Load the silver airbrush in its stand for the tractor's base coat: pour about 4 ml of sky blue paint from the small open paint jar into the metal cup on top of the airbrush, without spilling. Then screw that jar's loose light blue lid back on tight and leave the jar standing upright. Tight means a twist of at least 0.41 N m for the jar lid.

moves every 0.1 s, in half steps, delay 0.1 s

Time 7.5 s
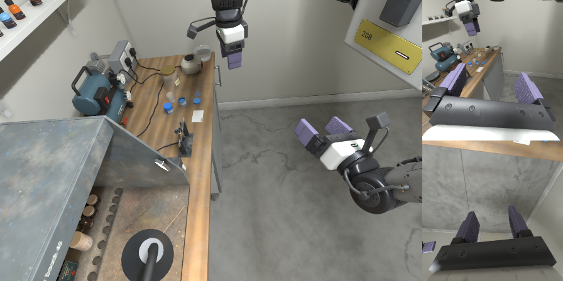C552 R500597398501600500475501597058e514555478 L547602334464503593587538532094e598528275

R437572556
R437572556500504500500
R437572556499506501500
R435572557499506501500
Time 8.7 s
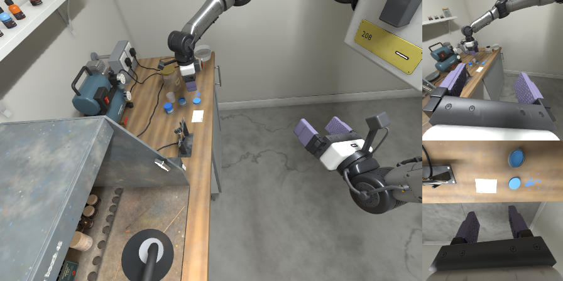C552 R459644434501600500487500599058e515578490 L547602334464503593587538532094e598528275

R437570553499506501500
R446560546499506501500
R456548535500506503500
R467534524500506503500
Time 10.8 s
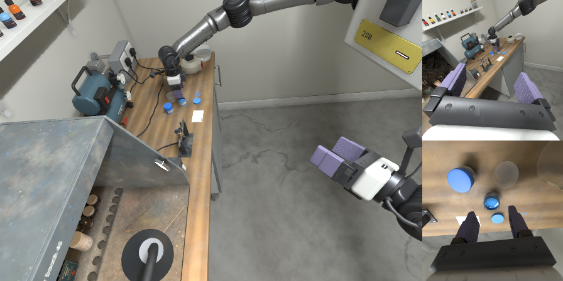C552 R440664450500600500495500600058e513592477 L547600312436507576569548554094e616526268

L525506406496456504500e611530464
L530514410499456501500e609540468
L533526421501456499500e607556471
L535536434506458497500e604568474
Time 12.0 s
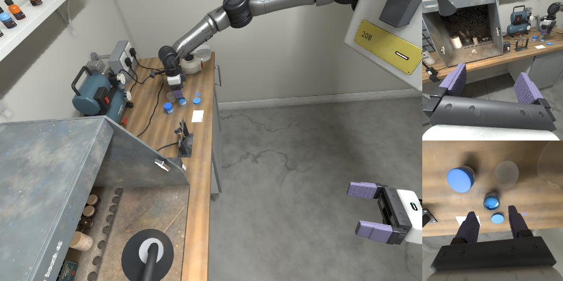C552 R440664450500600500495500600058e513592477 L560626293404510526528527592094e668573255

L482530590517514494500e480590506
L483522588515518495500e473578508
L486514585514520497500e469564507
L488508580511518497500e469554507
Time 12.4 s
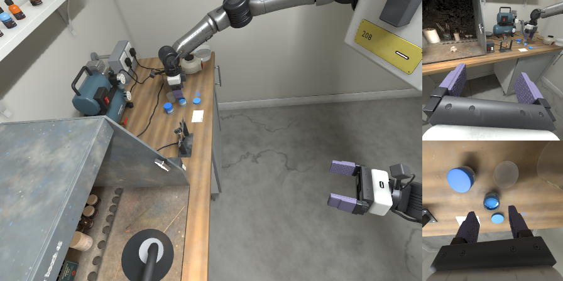C552 R440664450500600500495500600058e513592477 L556632312408510538539514591094e664593256

L490502570510516498500e472546507
L493500557508514500500e475536506
L496500540506510500500
L498498523503506500500
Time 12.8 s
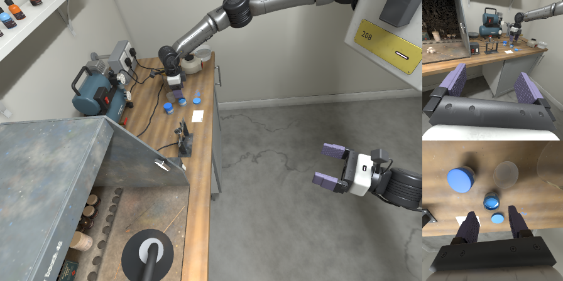C552 R440664450500600500495500600058e513592477 L554632326413507548549507587094e658604257

L499498510500504500500
hold
hold
R501504499500500500491 L500502500500500500468
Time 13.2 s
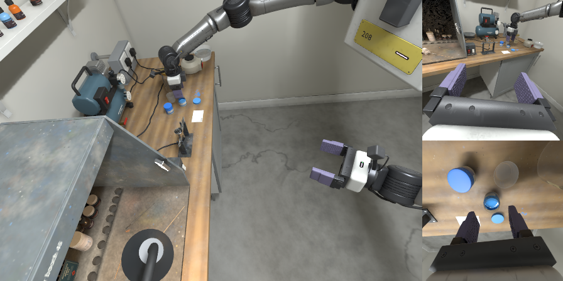C552 R440664450500600500495500600058e513592477 L554632328414507551551507586094e656605258

R500508497 L499504501500500497500
R500518497 L496510504498500496500
R498526496 L492516509497502494500
R500532497 L488524516497504494500
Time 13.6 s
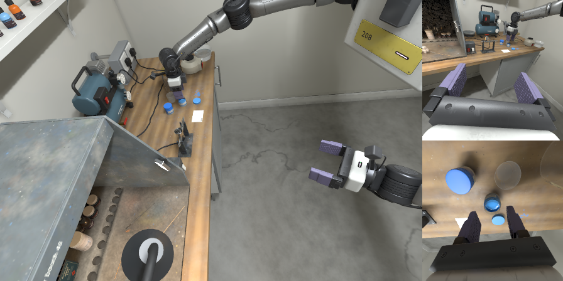C552 R440667450500600500495500600049e513593476 L553634329414509551551506586091e655606258

R500532497 L479530522498504496500
R500528500 L471534531501504496500
R500522500 L466534536503504497500
R500514500 L459534544501504499500
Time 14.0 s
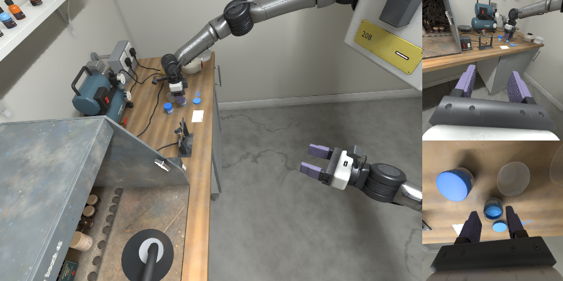C552 R440673449500600500495500600049e513597472 L548640335416512553554505584062e649612259

R500506500500500500460 L455536551501506499500
R497500500500500500460 L448534555504506501500
R499498501500500500460 L444532560506506505500
L444530563507506507500
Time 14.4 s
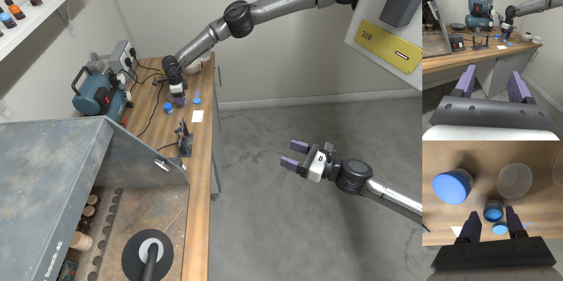C552 R440675449500600500495500600049e513599470 L538648346418510557558503582062e636623265

L443524561509504508500
R500500500500500500461 L444516560509504508500
L444510560509506508500
L444504560509506508500
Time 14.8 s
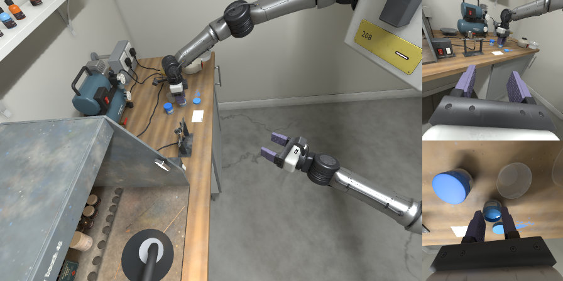C552 R440675449500600500495500600033e513599470 L525652359421501561561502579062e628641281

L445502561509504508500
R500498500 L444498560509504508500
R500492500 L441498560509504508500
R500480500 L443498561510506510500
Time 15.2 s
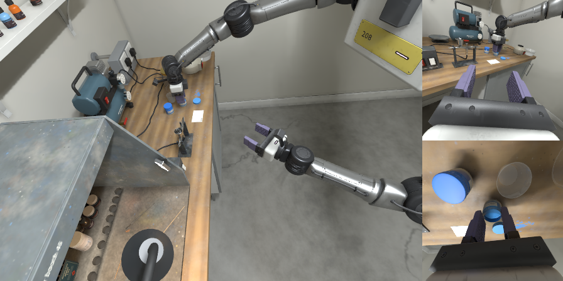C552 R440674449500600500495500600033e514599471 L513652372424492564564500577062e623657305

R500468500 L443498561510506510500
R500456500 L443498561507504510500
R501446496 L442496558506504508500
R510440490 L447496557509506508500
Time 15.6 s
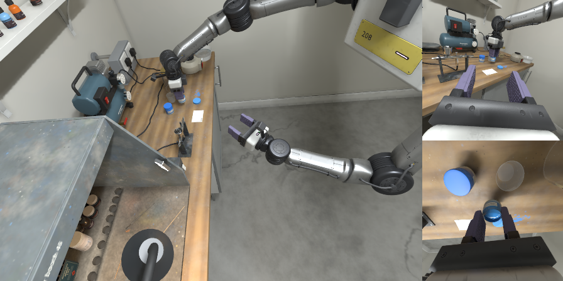C552 R440667449500600500495500600033e513595474 L500652386427483566567500574062e614662329

R521442478 L451498553509506508500
R538442462 L458498548509504508500
R552442445 L463498539509504508500
R563446433 L473498532507506507500e462478535
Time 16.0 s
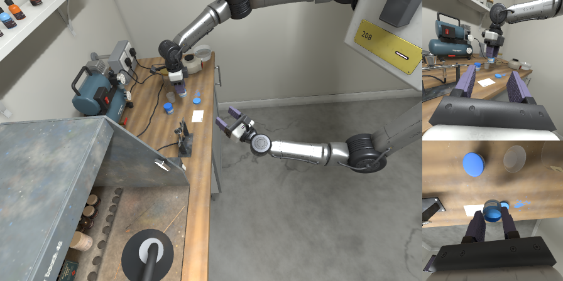C552 R446654443500600500495500600033e514586482 L490651397432473568570500571062e603659346

R568452427 L480496525507506507500e464480515
R570464423e499470504 L485498516506504505500e473484508
R572476423 L489500512504502504500e482490505
R575488420 L495500506e489494498
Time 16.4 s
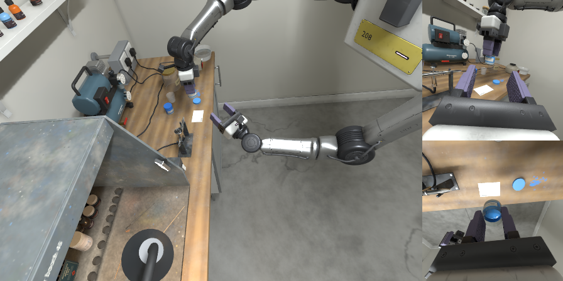C552 R461645428499600500495500600033e514579487 L486651401436466569573500568062e595655352

R577496418 L497500503e494496495
R575500417
R571502421
R560504436
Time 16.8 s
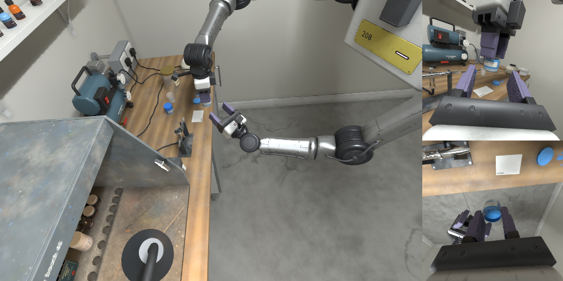C552 R477644411500600500495500600033e513577483 L485651402436466569573500568062e594654352

R545504452
R531504466
R523504472
R516504482
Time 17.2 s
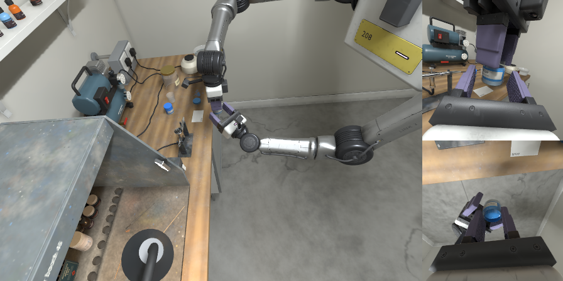C552 R486645401500600500495500600033e511578477 L485651402436466569573500568062e594654352

R508502491
hold
hold
hold
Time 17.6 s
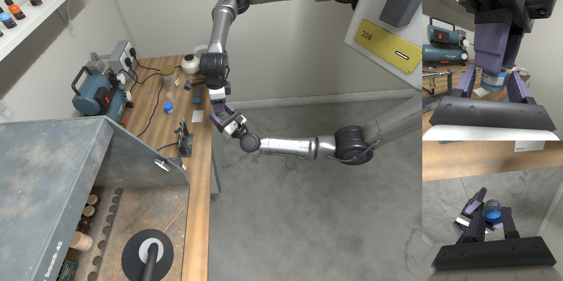C552 R488645399500600500495500600033e511579475 L485651402436466569573500568062e594654352

R500500500
hold
hold
hold
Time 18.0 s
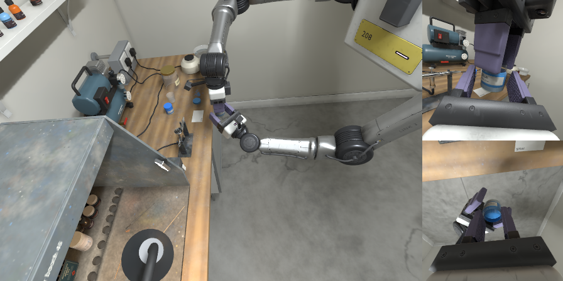C552 R488645399500600500495500600033e511579475 L485651402436466569573500568062e594654352

L500500500500500500491
hold
L500502500
hold
hold
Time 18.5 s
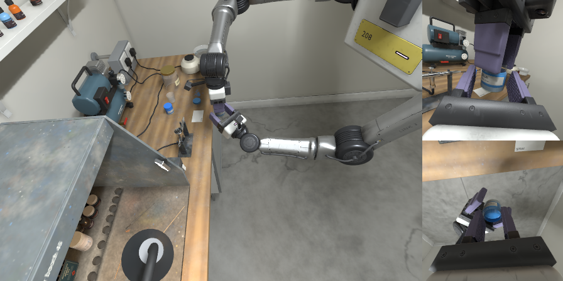C552 R488645399500600500495500600033e511579475 L485651402436466569573500568057e594654352

hold
L500500500500500500460
L501500501500500500460
L501500501500500500460
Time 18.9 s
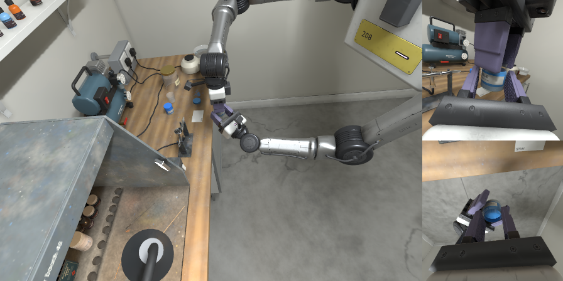C552 R488645399500600500495500600033e511579475 L485651402436466569573500568044e594654352

L501500501500500500490
L500500500500500500490
L500500500500500500490
hold
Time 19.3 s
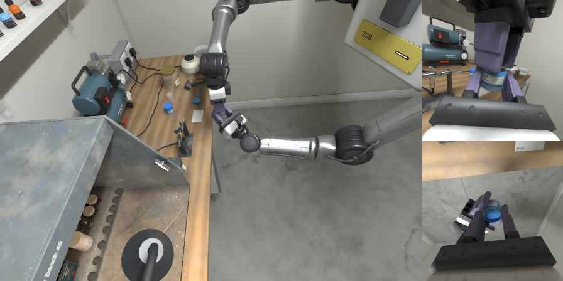C552 R488645399500600500495500600033e511579475 L485651402436466568573500568039e594654352

hold
hold
hold
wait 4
R500500500500500500524
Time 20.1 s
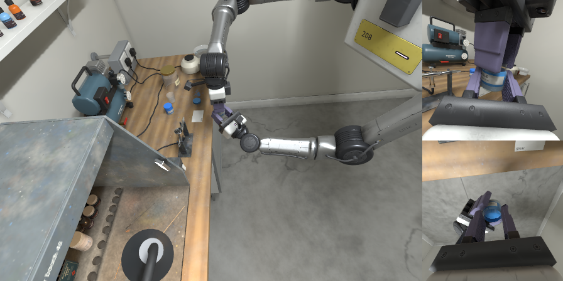C552 R488645399500600500495500600033e511579475 L485651402436466568573500568039e594654352

hold
hold
hold
hold
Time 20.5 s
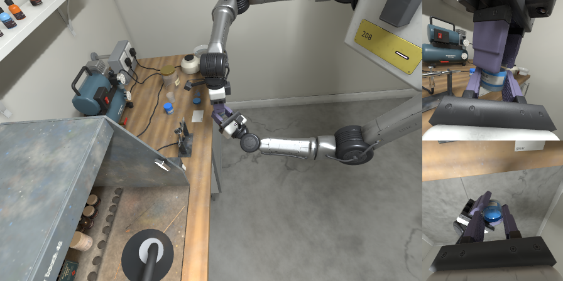C552 R488645399500600500495500600041e511579475 L486651402436466568573500568039e594654352

hold
hold
hold
R500498500
R500494500
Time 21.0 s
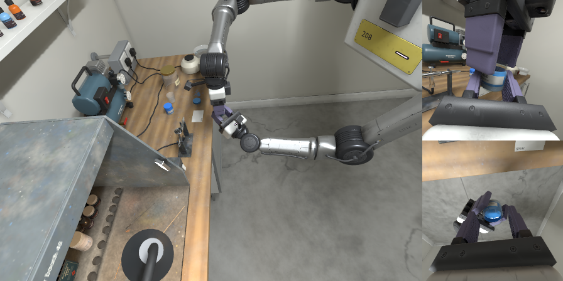C552 R488645399500600500495500600057e511579475 L486651402436466568573500568039e594654352

R497486503
R495480509 L499500499
R487480523500504500500 L493500493
R476484543500510500500 L485500486
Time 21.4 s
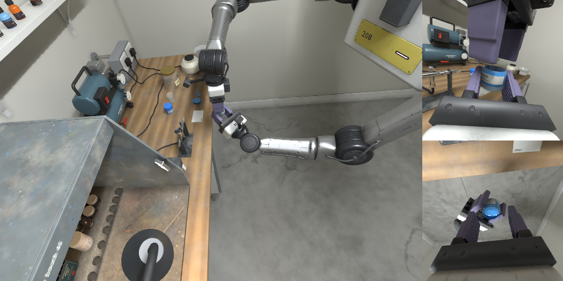C552 R487642400500600500495500600057e511578476 L485651402436466569573500568039e594654352

R467490562500516500500 L477498478
R460496572500518500500 L469498468499500499500
R456500576500520500500 L462498462494500495500
R457506578500520500500e517496546 L456496456487500491500
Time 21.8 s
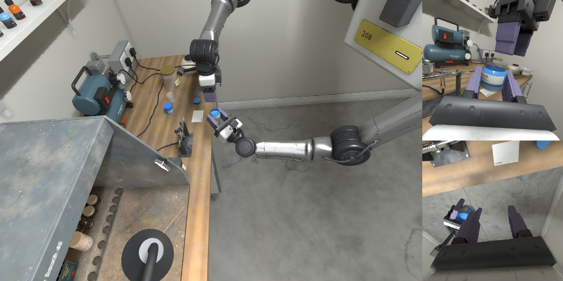C552 R480640414500600500507500600057e514576485 L480651396435467569573500568039e590651350

R457516578500520500500e515500539 L455494455481500485500
R457530578500520500500 L455492455478500479500
R457548578500520500500 L456490456477500478500
R457560578501520501500 L456490456475500477500
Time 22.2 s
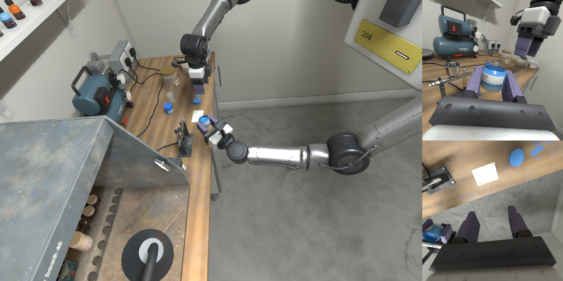C552 R470645431501600500522500598057e517577493 L470650387433485572573500568039e582645339

R456564576501520501500 L456492456475500477500
R457568575500520500500 L456494453477500478500
R463568566500520500500 L460498457477500478500
R472566550501520501500 L468502464475500477500e459434462
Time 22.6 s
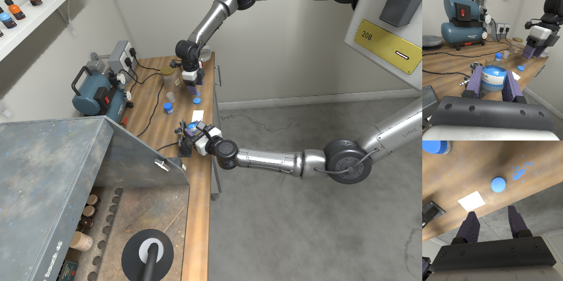C552 R461659447501600500536500593057e519584497 L461648377432509573573500568039e573634327

R484562529500520503500 L475504474478500479500e465440470
R493554513499520501500 L484504479482500484500e474454481
R499538504500518500500 L493504490488500489500
R500520500500512500500
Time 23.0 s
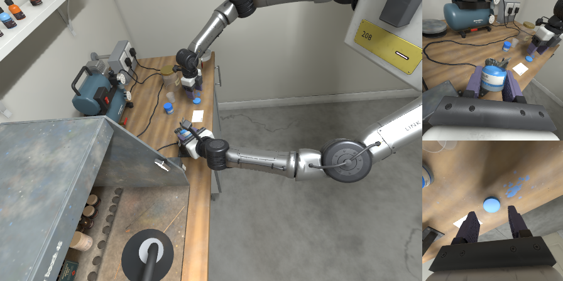C552 R458672453500600500550500587057e519591495 L456649372435529570573500568039e565622321

R500508497 L499500499499500499500
R500504500500502500500
hold
hold
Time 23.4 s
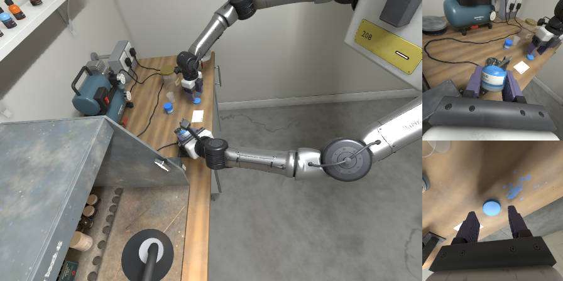C552 R458674453500600500553500585057e519592494 L456649371435531570573500568039e564621320

hold
hold
hold
hold
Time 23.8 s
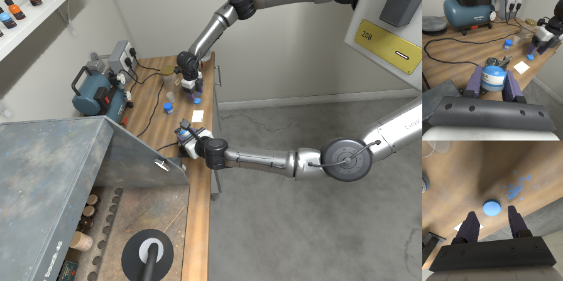C552 R458674453500600500553500585057e519592494 L456649371435531570573500568039e564621320

hold
R500500500500500500496
R501502499 L497498503499500499500
R500506497 L496498504497500497500
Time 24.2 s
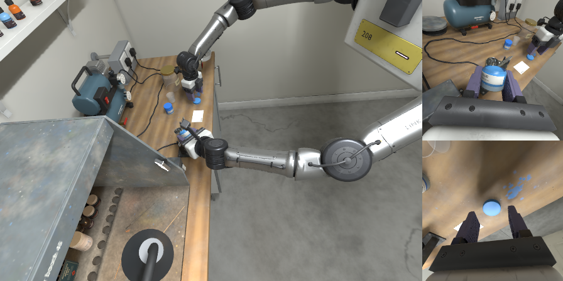C552 R458674453500600500553500585057e519592494 L456649371435531570573500568039e564621320

R500516497 L493500507494500495500
R501524496 L493504510490500490500
R500526497 L492504512486500489500
R499526499 L492506509483500486500
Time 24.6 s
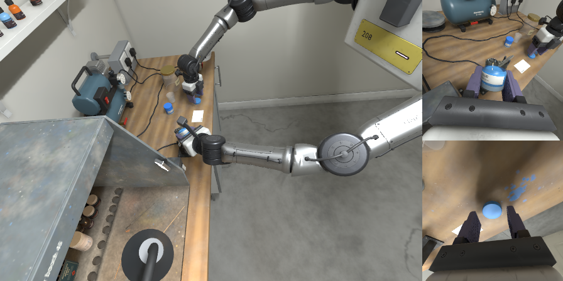C552 R458677452500600500553500585053e519594492 L455649373437538568573500568039e562617322

R500524500 L493506504482500484500
R500520500 L497506503482500484500
L499504501482500484500
R500504500500500500460 L501504499482500484500
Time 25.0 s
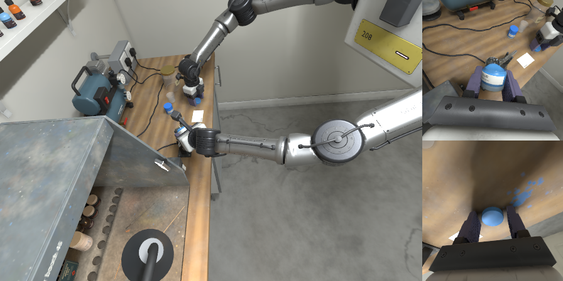C552 R458682452500600500553500585053e519597490 L454651374442553562573500568039e558610324

R500500500500500500460 L501500496482500484500
R500500500500500500460 L503500497482500484500
L501498499485500486500
R500500500500500500460 L500498500488500489500
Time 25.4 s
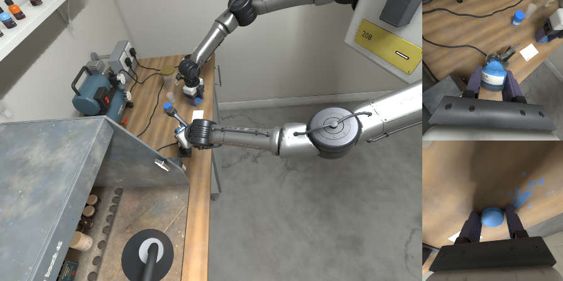C552 R458682452500600500553500585045e519597490 L454651374450567554573500568039e555604327

R500500500500500500460 L500498500493500493500
L500498500496500496500
hold
hold
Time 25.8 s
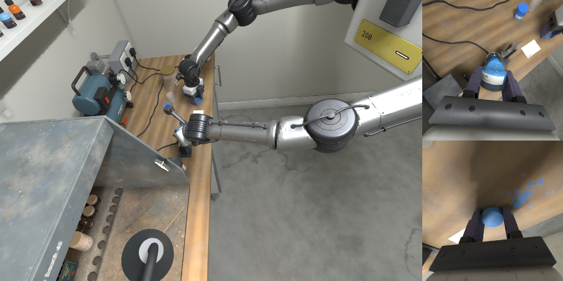C552 R458682452500600500553500585039e519597490 L454651373453572551573500568039e553601330

R500496500
R500490500
R500474500
R500456500
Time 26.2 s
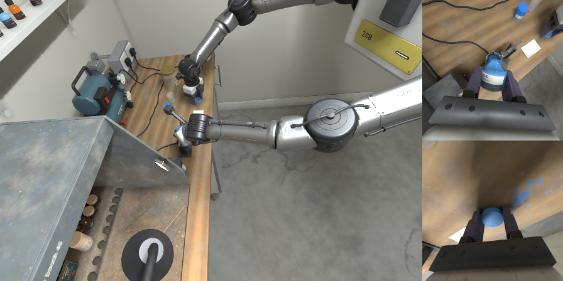C552 R458681452500600500553500585039e519597491 L454651374453572551573500568039e553601330

R500438500500498500500e499460521
R499426499500496500500
R500420497500490500500
R503420494500484500500
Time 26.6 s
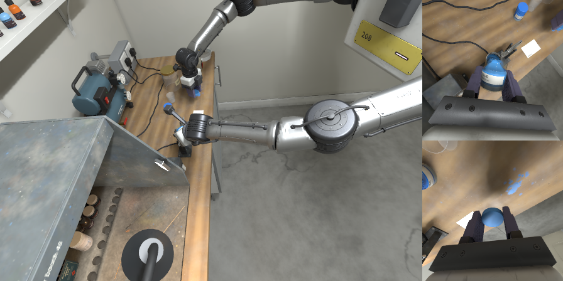C552 R458667452500600500551500586039e519589495 L454651374453572551573500568039e553601330

R508420488501476499500
R515420475501468499500
R520424461500464500500
R527432451500462500500
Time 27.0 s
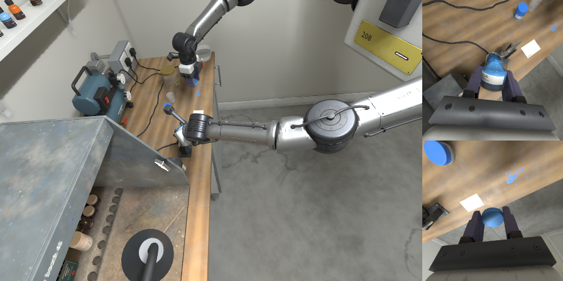C552 R460649448500600500533500594039e520581499 L454651374453572551573500568039e553601330

R532448442499462499500
R535466437499462499500
R536484435501462499500e489484479 L500500500503500503500
R536494435501462499500 L500500500507500507500
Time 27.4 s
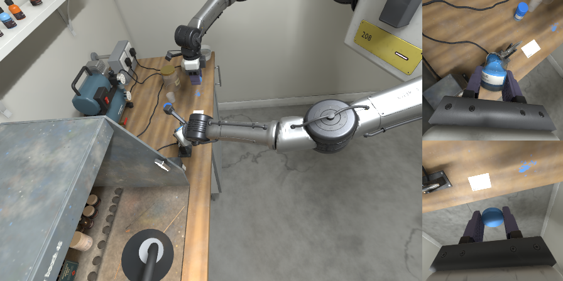C552 R467640435500600500505500600039e519577498 L454651374453572551573500568039e553601330

R536500435500462500500 L499502501516500515500
R536502438500462500500 L497502503523500522500
R536502438499462499500 L499500504528500526500e523544481
R535500437499462499500 L500496503529500527500
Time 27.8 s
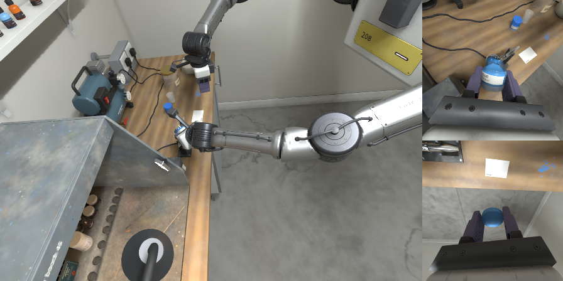C552 R475639422500600500477500597039e516575491 L454651374445559559573500568039e556606326

R536500435500462500500 L509490503528500526500
R536500438500464500500 L520486505528500526500
R533500441500464500500 L533484506529500527500
R529500445500466500500 L541488509529500527500
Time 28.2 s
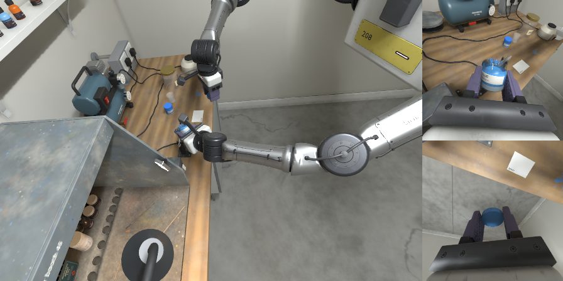C552 R483639408500600500451500587039e513575483 L456649375436533569573500568039e562618322

R525500455500472500500 L547492514529500527500
R519500468500480500500 L549494521529500525500
R509500484500488500500 L551498531529500525500
R504500493500494500500 L551500537529500527500
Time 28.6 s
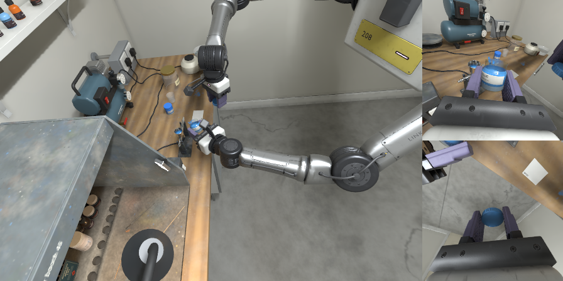C552 R488639400500600500435500576039e511576477 L466647378432506573573500568039e575635321

L549504538529502527500
L549506538529502527500
L548508537526500525500
R500500500 L546508535522498521500
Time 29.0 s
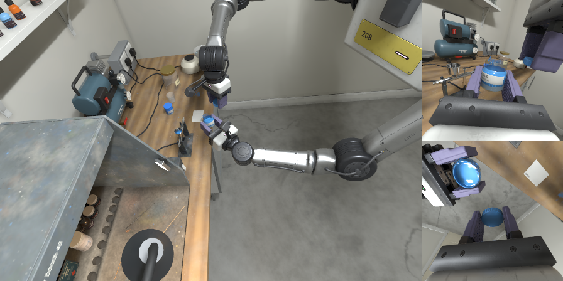C552 R488639399500600500434500575039e511576476 L477648386434477571573500568039e586649336

L539508534513500512500
L529508533506500505500
L517506532e512508514
L508506532e503502511
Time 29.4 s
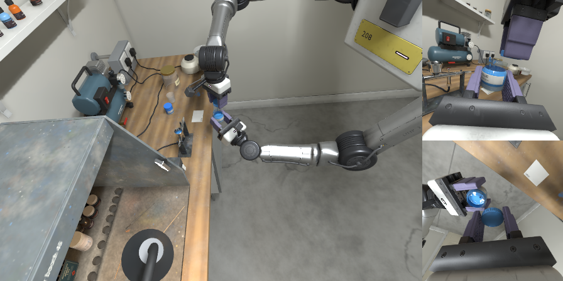C552 R488639399500600500434500575039e511576476 L485650394435466568573500569039e594654347

L502502530e499498516
L502500530
R500500500 L502500524
L501502517
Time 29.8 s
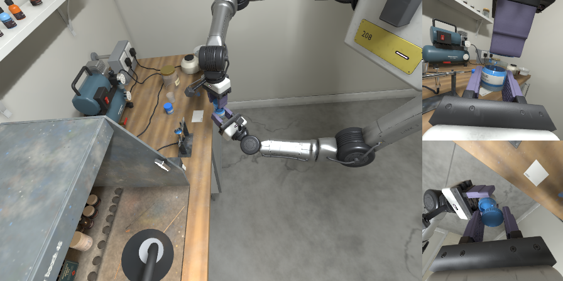C552 R488639399500600500434500575039e511576476 L486650400436466568573500569039e594654350

L499500510
L500500506
hold
L500500500
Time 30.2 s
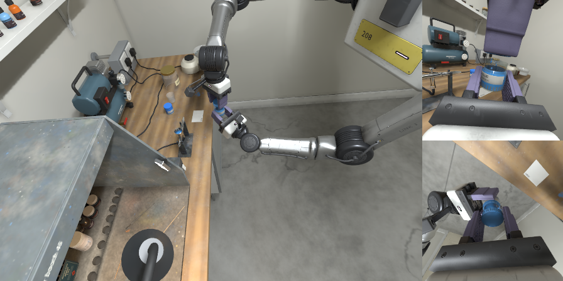C552 R488639399500600500434500575039e511576476 L486650402436466568573500569039e594654352

hold
hold
hold
R503502500
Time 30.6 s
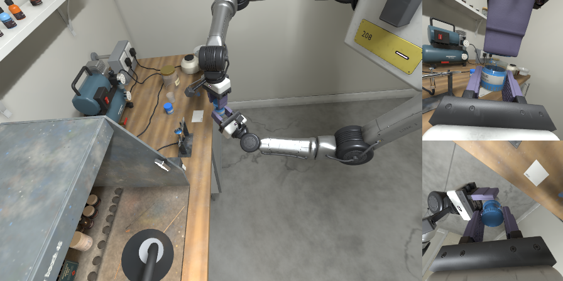C552 R488639399500600500434500575039e511576476 L486650402436466568573500569039e594654352

R503504500
R503506500
R501508501
R501510501
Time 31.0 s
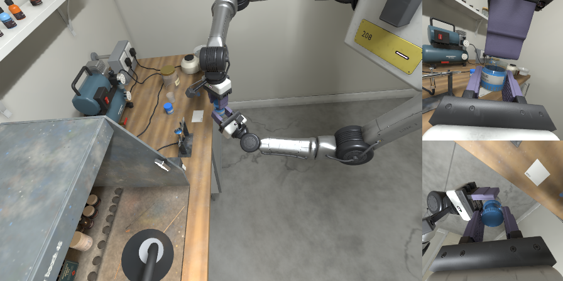C552 R489640399500600500434500575039e511576476 L486650402436466568573500569039e594654352

R500512500
R500512500
R500510500500498500500
R500510500
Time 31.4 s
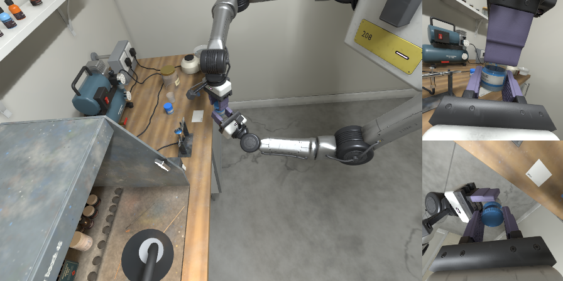C552 R489642399500600500434500575039e511577476 L486651402435466568573500569039e594654352

hold
R501508501500504500500
R500506503500520500500
R500508503501536499500
